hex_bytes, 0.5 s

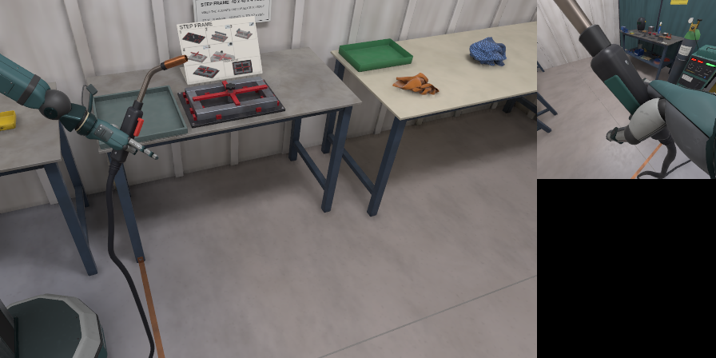R -350 789 973, 30 78 54, 79 11 -60, 59, tips 20 14 126, 26 141 99, 5 35 93. Base. Camera 2044, 3 68 73, 100 -5 0

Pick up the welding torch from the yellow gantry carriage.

5CC9D0703681A7FA43686800800800800800800800800800800800800
